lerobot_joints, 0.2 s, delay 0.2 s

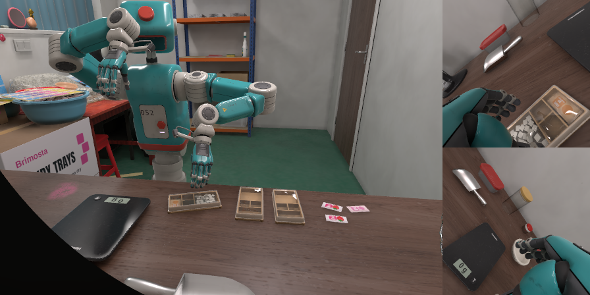R joints 129 10 -77 92 -97 102 -100, 349 37 286, 0 0 -100, 100 0 0, 63, tips 10 -8 81, 14 69 82, 3 70 83, -8 70 80, -19 69 68. L joints 77 79 -80 130 44 -63 87, 354 206 66, 8 -23 -97, -94 -34 1, 47, tips 10 -3 82, 14 -60 83, 2 -60 83, -9 -60 80, -18 -58 72. Torso joints 228. Camera 962 387 388, -92 -16 -35, -17 99 -1
{"right_j1.pos": 128.5, "right_j2.pos": 10.2, "right_j3.pos": -77.2, "right_j4.pos": 92.1, "right_j5.pos": -97.0, "right_j6.pos": 101.7, "right_j7.pos": -99.7, "right_grip.pos": 100, "right_thumb_x.pos": 9.8, "right_thumb_y.pos": -7.6, "right_thumb_z.pos": 81.3, "right_index_x.pos": 13.9, "right_index_y.pos": 69.4, "right_index_z.pos": 82.1, "right_middle_x.pos": 2.6, "right_middle_y.pos": 69.8, "right_middle_z.pos": 82.7, "right_ring_x.pos": -8.3, "right_ring_y.pos": 70.1, "right_ring_z.pos": 80.3, "right_little_x.pos": -18.6, "right_little_y.pos": 68.6, "right_little_z.pos": 67.6, "left_j1.pos": 77.0, "left_j2.pos": 79.1, "left_j3.pos": -80.4, "left_j4.pos": 130.4, "left_j5.pos": 44.4, "left_j6.pos": -62.6, "left_j7.pos": 86.8, "left_grip.pos": 74, "left_thumb_x.pos": 9.5, "left_thumb_y.pos": -3.1, "left_thumb_z.pos": 82.4, "left_index_x.pos": 14.0, "left_index_y.pos": -59.7, "left_index_z.pos": 83.3, "left_middle_x.pos": 2.5, "left_middle_y.pos": -59.6, "left_middle_z.pos": 83.1, "left_ring_x.pos": -8.6, "left_ring_y.pos": -59.9, "left_ring_z.pos": 80.4, "left_little_x.pos": -17.7, "left_little_y.pos": -58.3, "left_little_z.pos": 72.2, "t1.pos": 227.6}

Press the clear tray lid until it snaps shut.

{"right_j1.pos": 128.5, "right_j2.pos": 10.2, "right_j3.pos": -77.2, "right_j4.pos": 92.0, "right_j5.pos": -97.0, "right_j6.pos": 101.7, "right_j7.pos": -99.8, "right_grip.pos": 100, "right_thumb_x.pos": 9.8, "right_thumb_y.pos": -7.6, "right_thumb_z.pos": 81.3, "right_index_x.pos": 13.9, "right_index_y.pos": 69.4, "right_index_z.pos": 82.1, "right_middle_x.pos": 2.6, "right_middle_y.pos": 69.8, "right_middle_z.pos": 82.7, "right_ring_x.pos": -8.3, "right_ring_y.pos": 70.0, "right_ring_z.pos": 80.3, "right_little_x.pos": -18.6, "right_little_y.pos": 68.6, "right_little_z.pos": 67.6, "left_j1.pos": 81.9, "left_j2.pos": 83.3, "left_j3.pos": -75.5, "left_j4.pos": 137.8, "left_j5.pos": 53.0, "left_j6.pos": -69.4, "left_j7.pos": 85.4, "left_grip.pos": 100, "left_thumb_x.pos": 10.4, "left_thumb_y.pos": 7.5, "left_thumb_z.pos": 81.3, "left_index_x.pos": 13.9, "left_index_y.pos": -68.9, "left_index_z.pos": 82.7, "left_middle_x.pos": 2.5, "left_middle_y.pos": -70.1, "left_middle_z.pos": 82.6, "left_ring_x.pos": -8.5, "left_ring_y.pos": -70.5, "left_ring_z.pos": 80.0, "left_little_x.pos": -18.8, "left_little_y.pos": -68.6, "left_little_z.pos": 67.2, "t1.pos": 227.6}
